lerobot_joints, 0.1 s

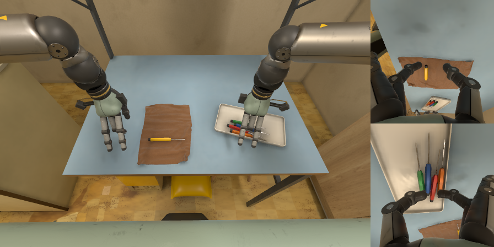R joints 110 43 -120 110 -71 12 -12, 489 -236 52, -5 2 -100, -97 24 6, 19, tips 0 -19 129, 23 100 132, 0 18 130, -23 103 129. L joints 116 49 -118 119 -67 14 -21, 465 207 93, 0 -14 -99, 100 0 0, 43, tips 0 32 145, 23 -103 129, 0 -29 147, -23 -103 129. Torso joints 677. Base. Camera 127 0 572, 57 -1 -82, -1 -100 0
{"right_j1.pos": 110.2, "right_j2.pos": 43.0, "right_j3.pos": -119.7, "right_j4.pos": 109.5, "right_j5.pos": -70.9, "right_j6.pos": 11.7, "right_j7.pos": -12.3, "right_grip.pos": 15, "right_thumb_x.pos": 0.0, "right_thumb_y.pos": -19.3, "right_thumb_z.pos": 128.8, "right_index_x.pos": 23.0, "right_index_y.pos": 99.8, "right_index_z.pos": 131.7, "right_middle_x.pos": 0.0, "right_middle_y.pos": 17.8, "right_middle_z.pos": 130.4, "right_ring_x.pos": -23.0, "right_ring_y.pos": 102.8, "right_ring_z.pos": 129.1, "left_j1.pos": 115.7, "left_j2.pos": 48.8, "left_j3.pos": -117.8, "left_j4.pos": 119.3, "left_j5.pos": -67.1, "left_j6.pos": 13.6, "left_j7.pos": -20.8, "left_grip.pos": 34, "left_thumb_x.pos": 0.0, "left_thumb_y.pos": 31.7, "left_thumb_z.pos": 145.0, "left_index_x.pos": 23.0, "left_index_y.pos": -102.7, "left_index_z.pos": 128.9, "left_middle_x.pos": 0.0, "left_middle_y.pos": -29.5, "left_middle_z.pos": 146.6, "left_ring_x.pos": -23.0, "left_ring_y.pos": -102.7, "left_ring_z.pos": 129.0, "t1.pos": 676.6, "forward.pos": 0.0, "left.pos": 0.0, "turn_left.pos": 0.0}

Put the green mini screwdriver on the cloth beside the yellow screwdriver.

{"right_j1.pos": 110.0, "right_j2.pos": 46.8, "right_j3.pos": -121.2, "right_j4.pos": 107.3, "right_j5.pos": -71.2, "right_j6.pos": 11.1, "right_j7.pos": -17.0, "right_grip.pos": 16, "right_thumb_x.pos": 0.0, "right_thumb_y.pos": -19.2, "right_thumb_z.pos": 128.8, "right_index_x.pos": 23.0, "right_index_y.pos": 103.7, "right_index_z.pos": 127.8, "right_middle_x.pos": 0.0, "right_middle_y.pos": 18.1, "right_middle_z.pos": 130.4, "right_ring_x.pos": -23.0, "right_ring_y.pos": 102.2, "right_ring_z.pos": 129.3, "left_j1.pos": 115.7, "left_j2.pos": 48.8, "left_j3.pos": -117.8, "left_j4.pos": 119.3, "left_j5.pos": -67.1, "left_j6.pos": 13.6, "left_j7.pos": -20.8, "left_grip.pos": 35, "left_thumb_x.pos": 0.0, "left_thumb_y.pos": 31.4, "left_thumb_z.pos": 145.4, "left_index_x.pos": 23.0, "left_index_y.pos": -102.0, "left_index_z.pos": 129.6, "left_middle_x.pos": 0.0, "left_middle_y.pos": -29.7, "left_middle_z.pos": 146.9, "left_ring_x.pos": -23.0, "left_ring_y.pos": -102.9, "left_ring_z.pos": 129.5, "t1.pos": 676.6, "forward.pos": 0.0, "left.pos": -0.1, "turn_left.pos": 0.0}
